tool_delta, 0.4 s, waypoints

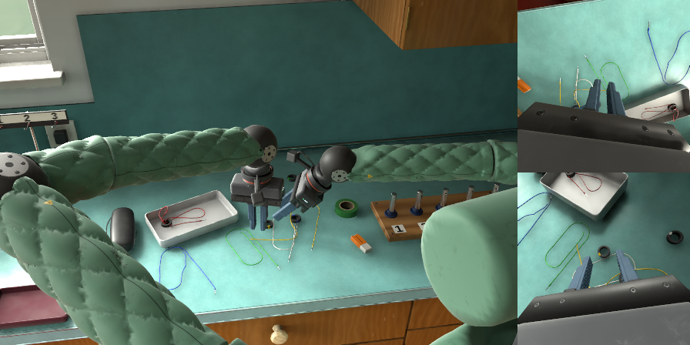R 42 832 1062, -65 75 14, 22 0 98, 44. L -14 772 934, 0 100 -1, -98 0 21, 13. Camera 889, -1 56 83, 100 2 0

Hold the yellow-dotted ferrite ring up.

R497498551501500499500 L501500500
